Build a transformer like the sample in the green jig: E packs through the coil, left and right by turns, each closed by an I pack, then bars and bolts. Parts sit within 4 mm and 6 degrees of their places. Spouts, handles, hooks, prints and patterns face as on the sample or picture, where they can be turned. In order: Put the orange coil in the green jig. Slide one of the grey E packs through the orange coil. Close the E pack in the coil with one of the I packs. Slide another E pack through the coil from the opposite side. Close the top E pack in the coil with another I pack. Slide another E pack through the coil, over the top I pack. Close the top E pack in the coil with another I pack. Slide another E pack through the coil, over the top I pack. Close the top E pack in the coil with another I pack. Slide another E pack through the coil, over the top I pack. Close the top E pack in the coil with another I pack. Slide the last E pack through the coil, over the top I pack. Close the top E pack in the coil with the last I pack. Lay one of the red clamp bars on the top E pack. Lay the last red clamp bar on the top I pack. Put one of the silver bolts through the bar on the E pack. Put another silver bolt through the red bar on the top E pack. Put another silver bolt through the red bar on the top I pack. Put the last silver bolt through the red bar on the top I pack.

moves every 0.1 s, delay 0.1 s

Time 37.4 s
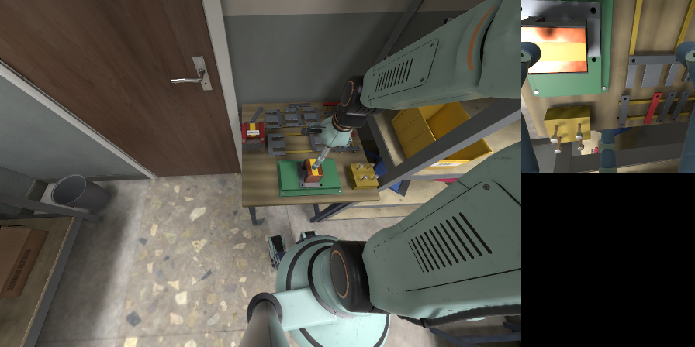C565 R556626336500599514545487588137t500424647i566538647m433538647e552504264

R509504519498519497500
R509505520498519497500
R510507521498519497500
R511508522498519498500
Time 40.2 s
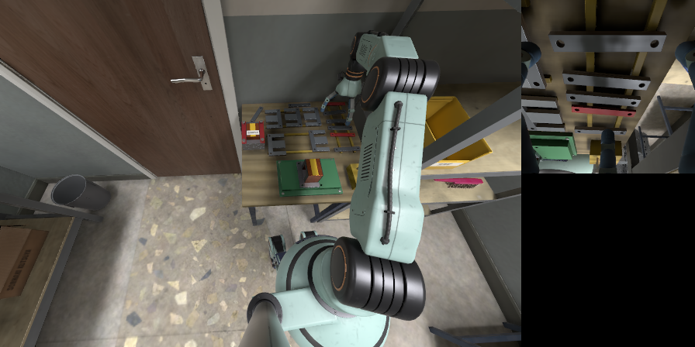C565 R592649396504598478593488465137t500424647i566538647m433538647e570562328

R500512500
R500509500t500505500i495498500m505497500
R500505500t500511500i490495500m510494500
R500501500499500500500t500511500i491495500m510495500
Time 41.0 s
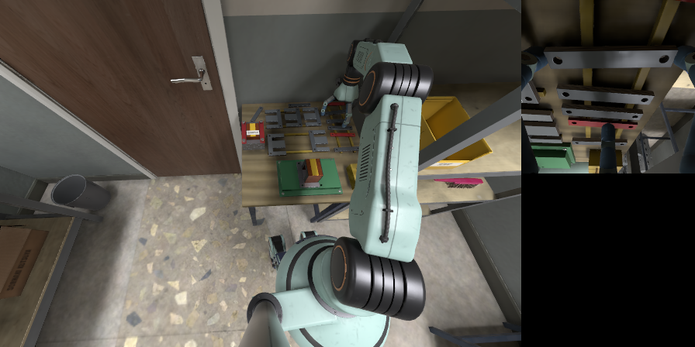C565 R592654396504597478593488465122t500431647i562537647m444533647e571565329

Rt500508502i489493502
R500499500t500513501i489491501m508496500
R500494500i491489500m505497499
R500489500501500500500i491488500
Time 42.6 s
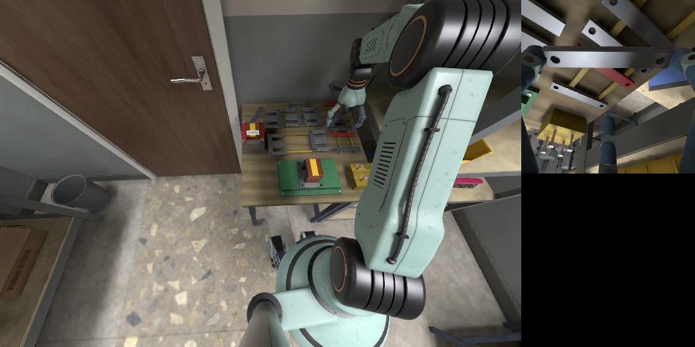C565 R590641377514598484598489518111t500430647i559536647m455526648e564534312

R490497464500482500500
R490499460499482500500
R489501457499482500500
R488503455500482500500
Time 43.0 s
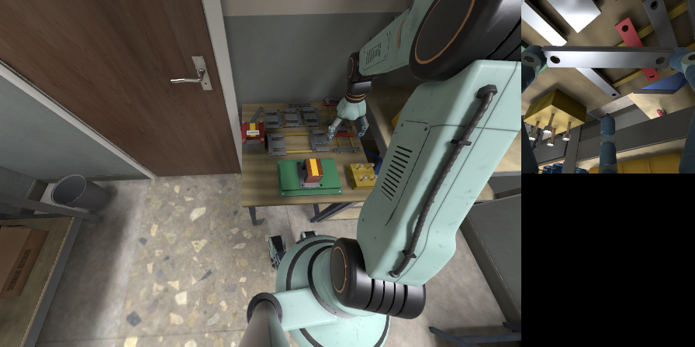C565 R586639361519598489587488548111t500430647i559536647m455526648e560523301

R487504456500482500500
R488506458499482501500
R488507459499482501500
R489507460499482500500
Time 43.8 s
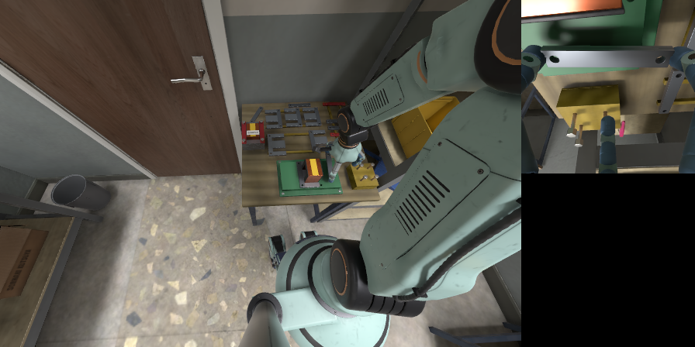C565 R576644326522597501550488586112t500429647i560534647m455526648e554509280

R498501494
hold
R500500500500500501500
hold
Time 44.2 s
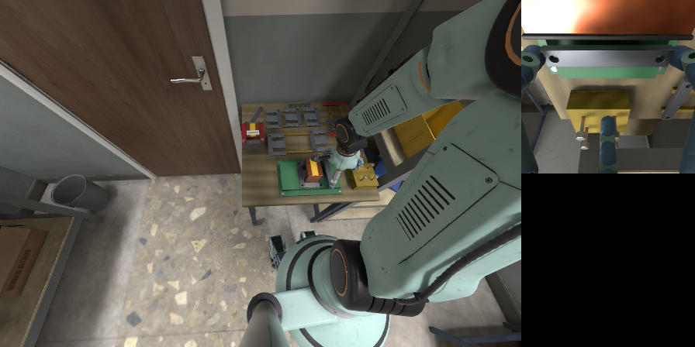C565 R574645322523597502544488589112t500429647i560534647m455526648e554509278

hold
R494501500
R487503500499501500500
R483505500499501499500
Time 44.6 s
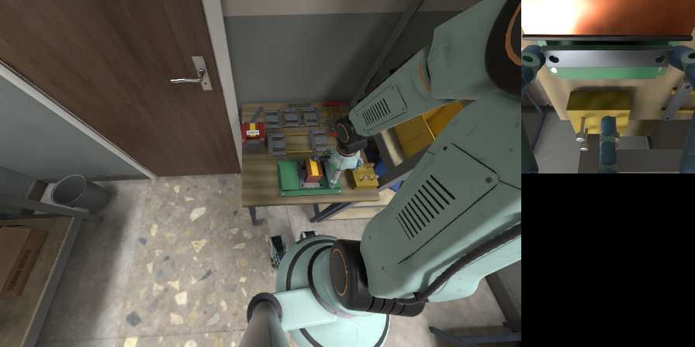C565 R573646322522598502544489589112t500429647i560534647m455526648e554509278

R483505500499501499500
R488505499
R495504499
R499503499
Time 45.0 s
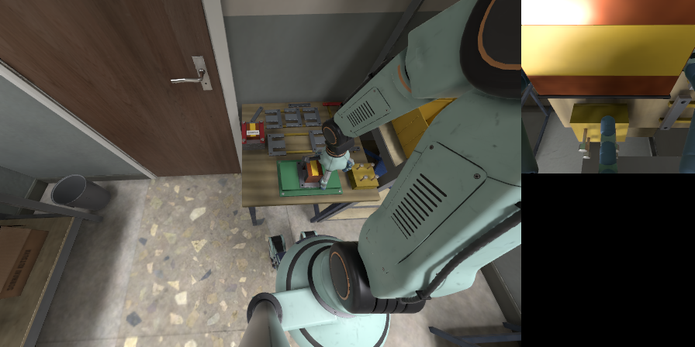C565 R567648322523597500545489588112t500429647i560534647m455526648e552510281

R500501500500500501500
hold
hold
R500500500500500499500t499508501i491491501
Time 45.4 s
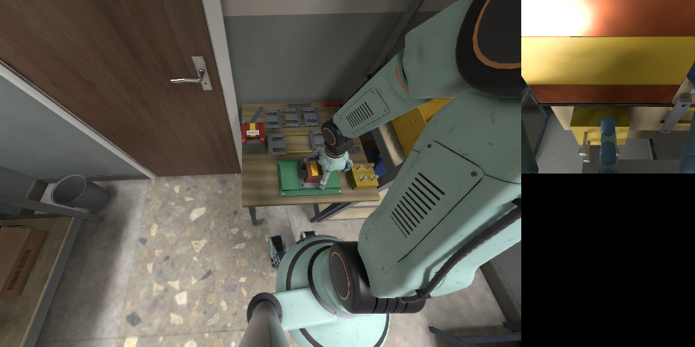C565 R567648322522597500546490588112t500429647i560534646m455526648e552510281

Rt500503501i497497501
Rt500499500i501501500m499501500
Rt500497500i503501500m497502500
R500495500t500495499i505502500m495503500
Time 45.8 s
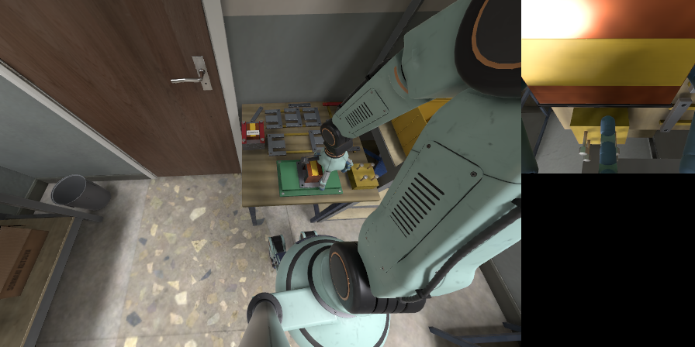C565 R567648322523597500545489588114t500428647i561536646m455526648e551510282

R501488501t500499500i502500500m492504500
R505481504t500496500i506503500m485509499
R510478509i504502500m485509499
R515480522500499499500t500499500i500501500
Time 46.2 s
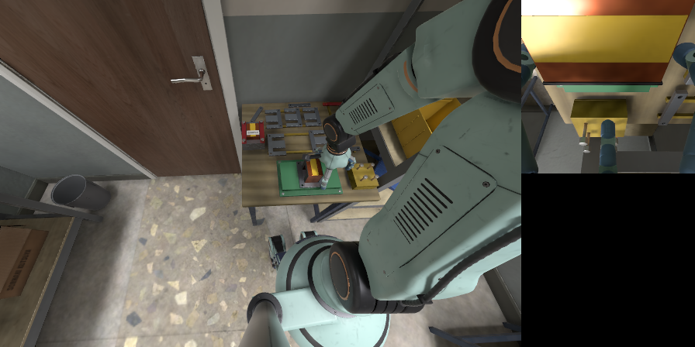C565 R568644323523597500545489588126t500425646i566537646m446531648e552508277

R517484535500499497500m495503499
R512491544500500497500i498499500m498501499
R505498548501500498500
R499503550501500498500
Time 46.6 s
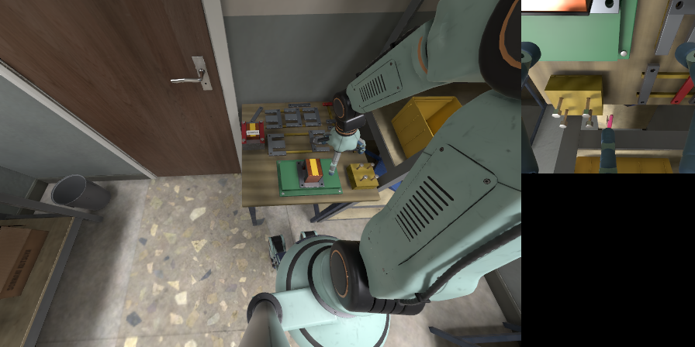C565 R574637336526597500545488589136t500424646i566538646m435537647e553509280

R495506549
R493507549501499499500
R493508549501499499500
R493510549501500498500
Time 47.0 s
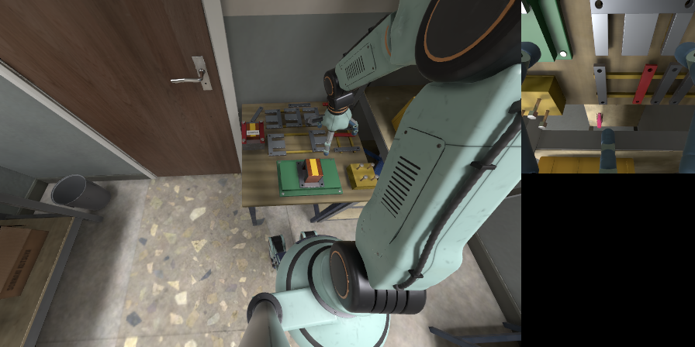C565 R573639358527596500544487589136t500424646i566538646m435538646e553518295

R492511549
R492510548501499499500
R494509547501499499500
R496509545
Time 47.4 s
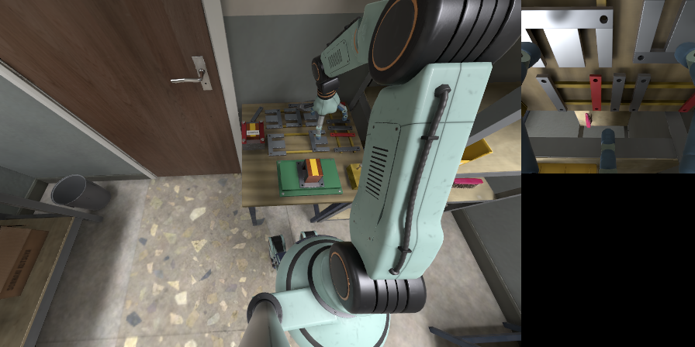C565 R569643379530596501544486589136t500424646i566538646m435538646e551530309

R497508540501500499500
R499506530
R500504518501499499500
R500501507
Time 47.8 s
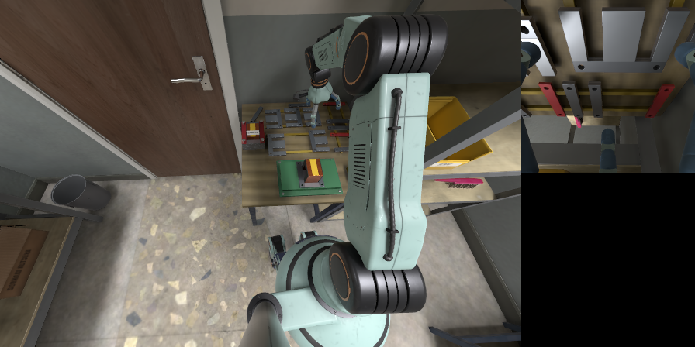C565 R568646396531595501544485589136t500424646i566538646m435538646e550543320

R499500502
hold
hold
R503503500
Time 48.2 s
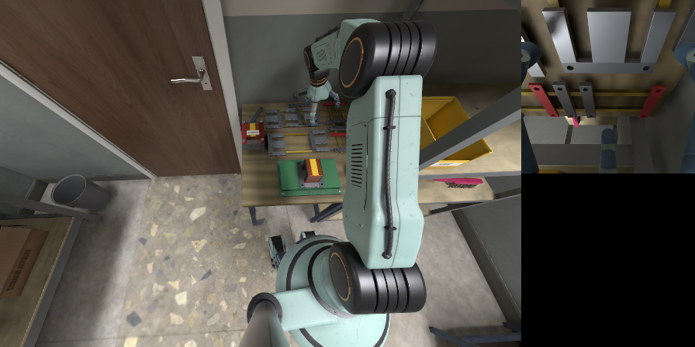C565 R568647398531595501543485589136t500424646i566538646m435538646e550545321

R507507500
R508511501501501500500
R508513501
R505513500
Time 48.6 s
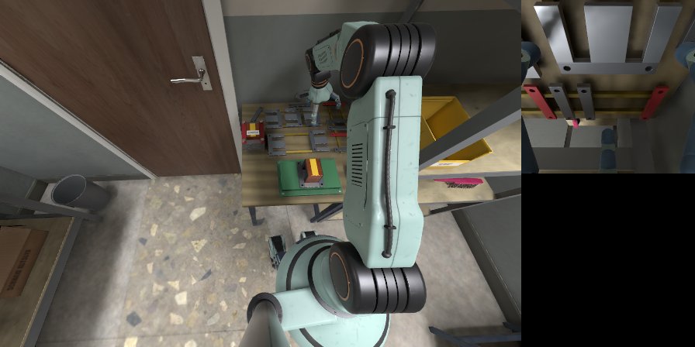C565 R570649398531595502543484589136t500424646i566538646m435538646e551546322

R502510500t500507500i494497500m506497500
R500505500t500513500i489494500m511494500
R500502500500500499500i489494500m511494500
Rt500497500i501500500m510494500
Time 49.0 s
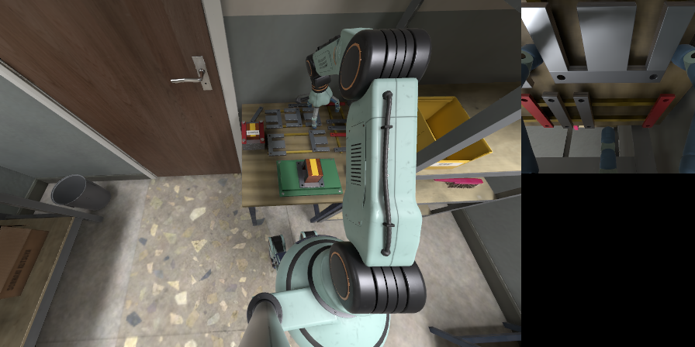C565 R572654398531595502544484589125t500429646i561536646m440535647e552548323

Rt500495501m511494500
Rt500499501i497496501m501499500
Rt500508502i487491502m506496501
Rt500516502i479487502m513493500
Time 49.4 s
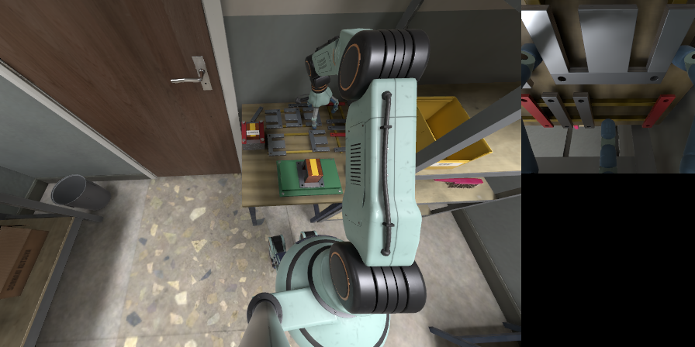C565 R572654398532595502543483588118t500427647i561536646m452528647e551548323

Rt500520502i476485501m519489499
Ri479483501
Rt500523500i478478498m511493497
Ri481475498m506496498
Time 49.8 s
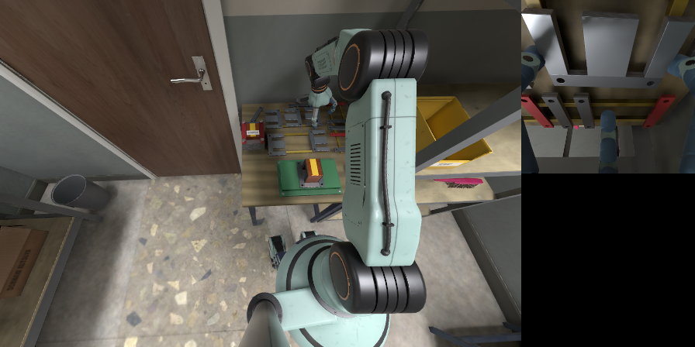C565 R572654398532595502543484589100t500430647i553539647m467519646e551548323

R500498500
R500493500i482473499m501500500
R500487499500500501500
R500482493i482471499
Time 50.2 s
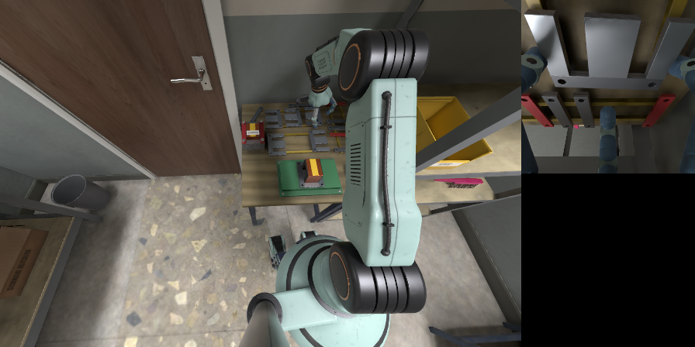C565 R572653398532595502543483589095t500432646i553540646m473516644e551548323

R501480484
R502482469
R504485455
R505488448
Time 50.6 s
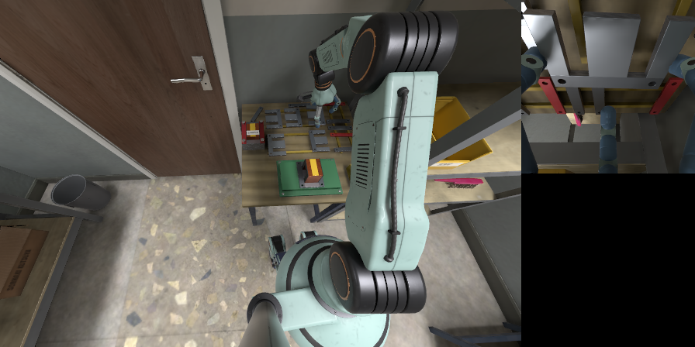C565 R572646391532595502543484589095t500431646i554539646m473516644e552539316

R505491446t499521501i482471498
R505494445
R506495445
R508494445
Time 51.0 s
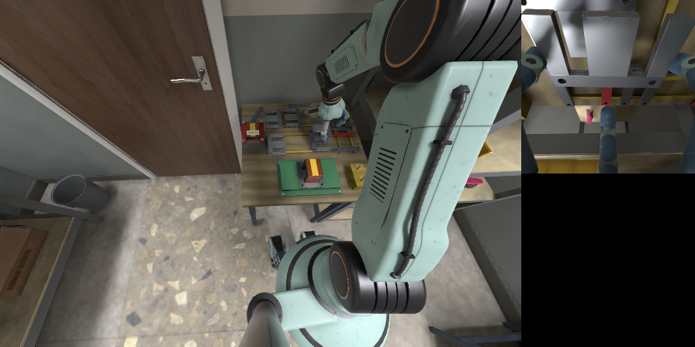C565 R574643371532595503543483589096t500431646i555538646m473516644e552524302

R508493446
R506496446
R504501446
R501506448
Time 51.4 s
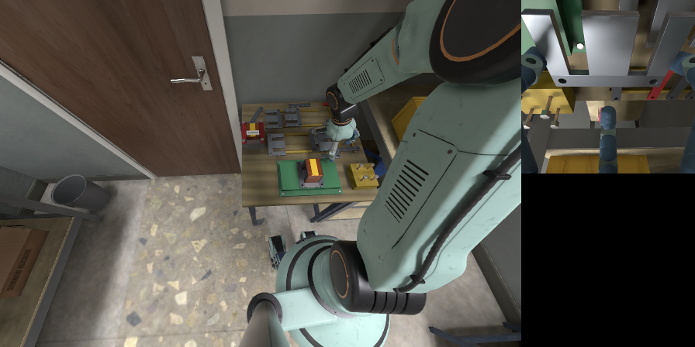C565 R577640345532595503543483589096t500431646i556537646m473516644e553513288

R499508454t499521501i481472499
R499507466
R499504479
R499502491
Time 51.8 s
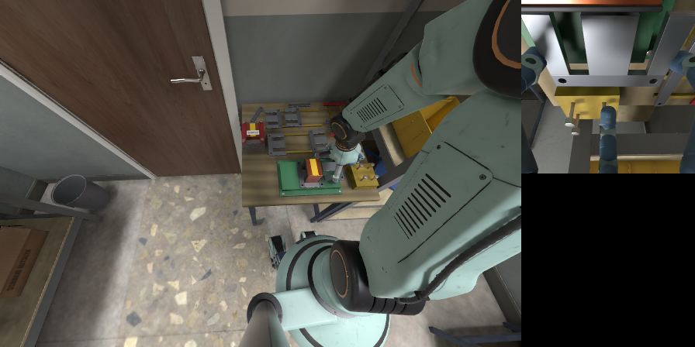C565 R577644325532595502543483589096t500431646i557537646m473516644e553509279

hold
R500499500
hold
R499499500
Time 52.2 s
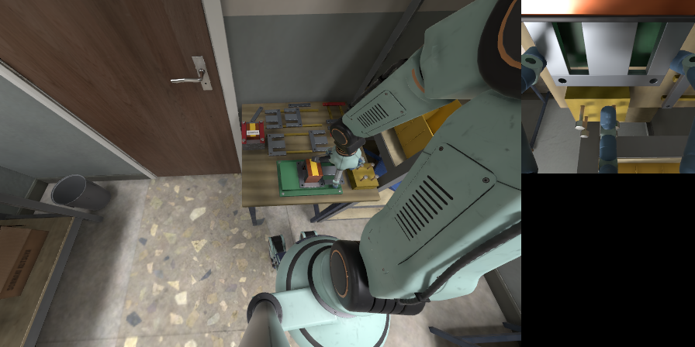C565 R577644322532595502543484589096t500431646i557537646m473516644e553509279

R495501499500499500500
R492502498501498500500
R490502498
R488501499
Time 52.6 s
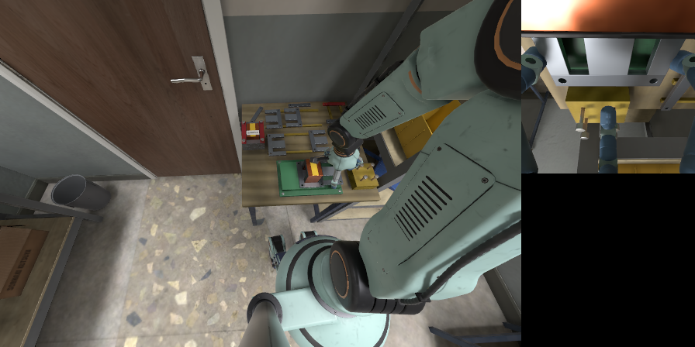C565 R576645322532595503542483589096t500431646i557537646m473516644e552509279

R485500499
R481499499
R477499498
R476500498
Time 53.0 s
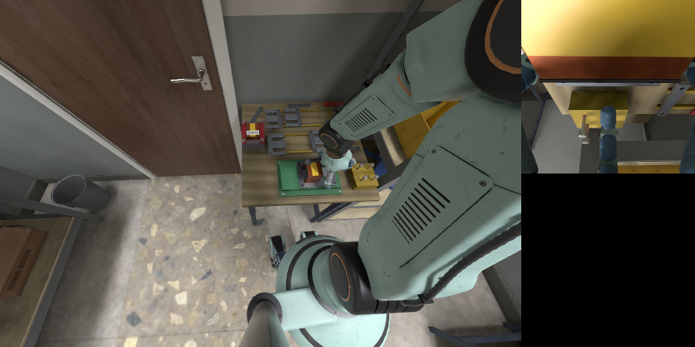C565 R569645322532595503542483589096t500431646i557537646m473516644e550509279

R480500499
R486500499
R492502499
R497504500
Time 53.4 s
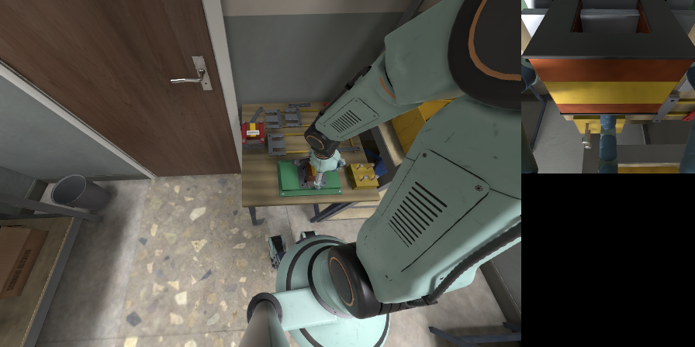C565 R561646321532595503542483589097t500431646i557537646m473516644e548509279

hold
hold
hold
R500500500500500499500t499515502i482482501
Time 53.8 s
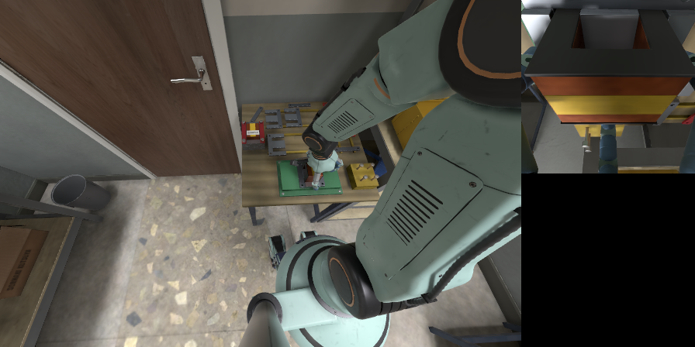C565 R560647321532595503542483589097t500431646i557537646m473516644e547510280

Rt500505501i495493501
R500500500t500499500i501500500m499501500
Rt500497500i504501500m497502500
Rt500495499i505501500m495503500
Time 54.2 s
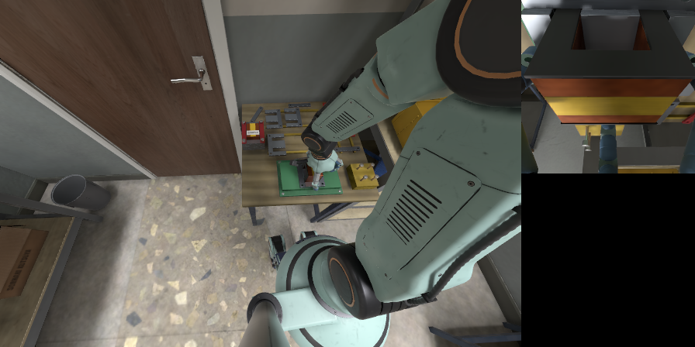C565 R560647321533594503542483589098t500430646i558538646m472516644e547510280

R500499500t500488499i512504501m475514502
R500494500t500488500i512503501m461522503
R501489500500500501500t500501502i499497500m480511501
R507483500501502502500t500503501i501499500m485509498
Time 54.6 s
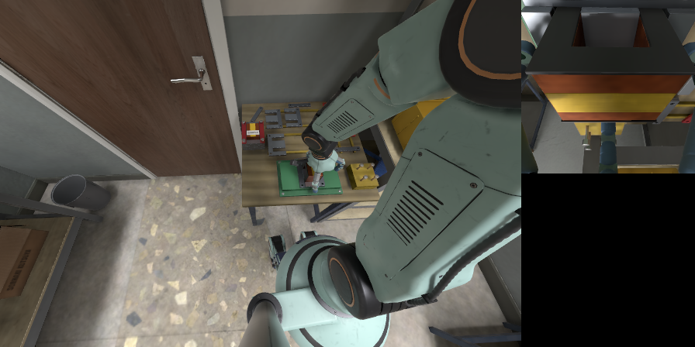C565 R560646321533594503542483589132t500418645i570542646m450529648e547509279

R515478502501504503500t500506501i501500500m494503498
R527479508502507506500t500502500i501500500m493504499
R537484516504510509500i496497500
R539493524506512510500
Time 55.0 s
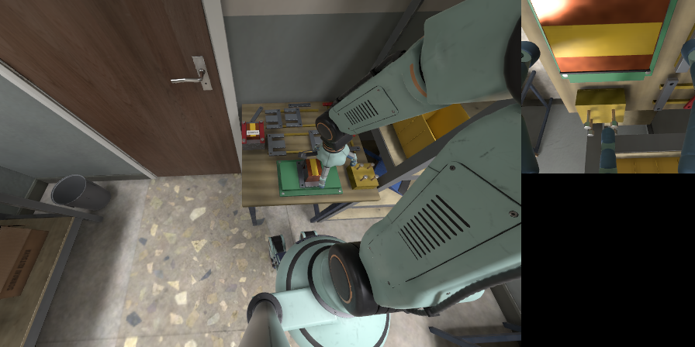C565 R566637323527596503548484586139t500423647i570541647m435537647e551506271

R535501531506512510500
R529508537506511509500
R525513541507512509500
R522516542508512509500
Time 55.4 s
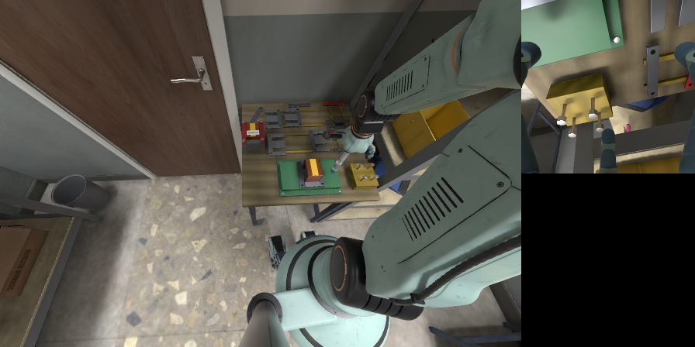C565 R581637335513599508565486575136t500424647i566538647m434538647e557508277

R520517541508511508500
R520516539508510507500
R518515534508509506500
R513511524506507505500
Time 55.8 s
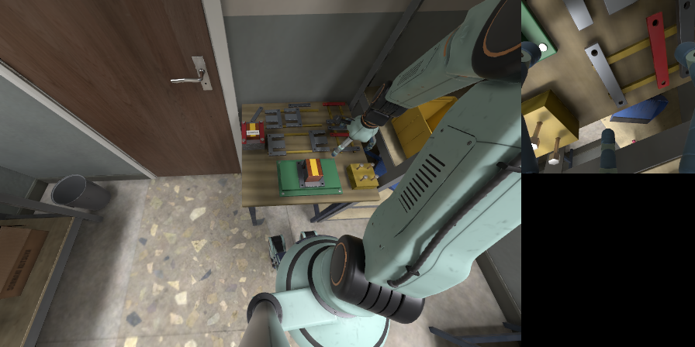C565 R590644353503598517578487561136t500424647i566538647m434538647e565516291

R508506514504505503500
R503502506
R500501502
hold
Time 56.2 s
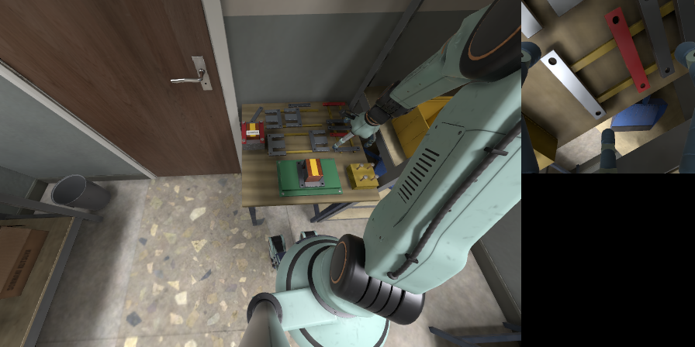C565 R594647361499597523583488554136t500424647i566538647m434538647e569520296

hold
R499503499
R499507499
R499511499
R500514500501500501500
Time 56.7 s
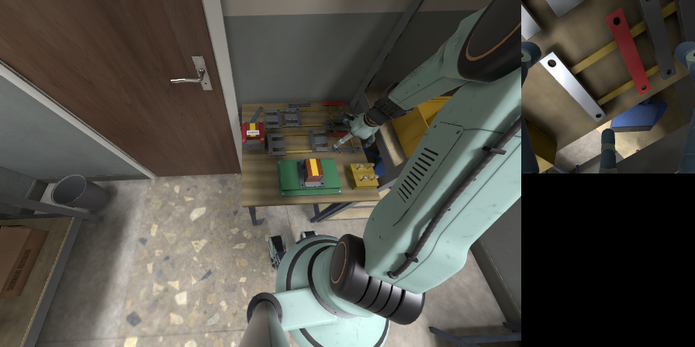C565 R594649361499597523583488554136t500424647i566538647m434538647e569521297

R500513500
R500509500500500500500t500506500i495497500m505497500
Rt500512500i489494500m510494500
R500501500501500500500i490494500m510494500
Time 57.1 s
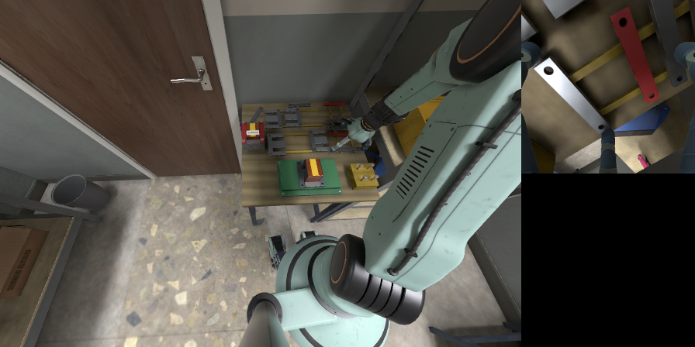C565 R594654361499597524583488554133t500425647i565537647m435537647e571523299

Rt500501500i500500501m501499500
Rt500500501i498499501m504494502
Rt500504502i494496502m509491503
Rt500507502i490494502m512491503
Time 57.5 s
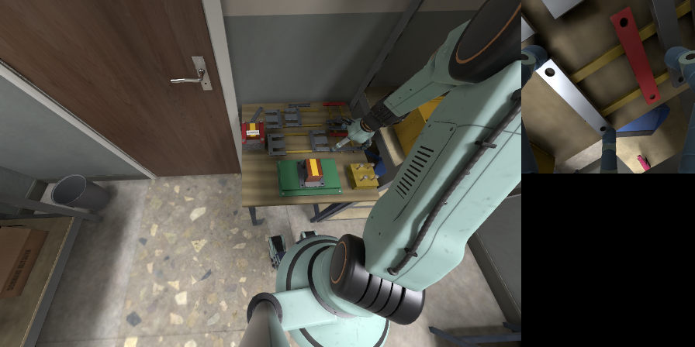C565 R594654361499597525583487554124t500429647i558533647m439536646e571523300

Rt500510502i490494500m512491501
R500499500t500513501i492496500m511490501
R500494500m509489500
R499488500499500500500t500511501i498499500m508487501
